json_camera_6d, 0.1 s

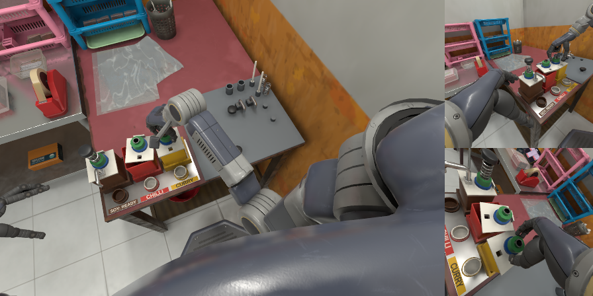R -184 -43 698, 0 44 90, -86 -46 23, 49, tips 15 15 125, 23 79 126, 6 79 125, -10 40 64, -22 39 56. L -464 163 555, 55 11 83, 8 98 -18, 96, tips 15 12 123, 21 -106 124, 4 -106 125, -13 -107 122, -28 -104 102. Base. Head -22 64. Camera 763, 0 -44 -90
{"right": {"position": [-0.184, -0.043, 0.698], "rotation": [-0.516, 0.769, -0.378, -0.857, -0.462, 0.230], "gripper": 0.049, "thumb": [0.015, 0.015, 0.125], "index": [0.023, 0.079, 0.126], "middle": [0.006, 0.079, 0.125], "ring": [-0.010, 0.040, 0.064], "little": [-0.022, 0.039, 0.056]}, "left": {"position": [-0.464, 0.163, 0.555], "rotation": [0.830, -0.164, -0.533, 0.076, 0.980, -0.184], "gripper": 0.096, "thumb": [0.015, 0.012, 0.123], "index": [0.021, -0.106, 0.124], "middle": [0.004, -0.106, 0.125], "ring": [-0.013, -0.107, 0.122], "little": [-0.028, -0.104, 0.102]}, "base": [0.000, 0.000, 0.000], "head": [-0.377, 1.118]}

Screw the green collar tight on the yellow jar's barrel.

{"right": {"position": [-0.184, -0.043, 0.699], "rotation": [-0.114, 0.891, -0.440, -0.993, -0.103, 0.048], "gripper": 0.048, "thumb": [0.015, 0.016, 0.125], "index": [0.023, 0.079, 0.126], "middle": [0.006, 0.079, 0.125], "ring": [-0.010, 0.040, 0.066], "little": [-0.022, 0.040, 0.059]}, "left": {"position": [-0.464, 0.163, 0.556], "rotation": [0.830, -0.164, -0.533, 0.076, 0.980, -0.185], "gripper": 0.096, "thumb": [0.015, 0.012, 0.123], "index": [0.021, -0.106, 0.124], "middle": [0.004, -0.106, 0.125], "ring": [-0.013, -0.107, 0.122], "little": [-0.028, -0.104, 0.102]}, "base": [0.000, 0.000, 0.000], "head": [-0.377, 1.118]}
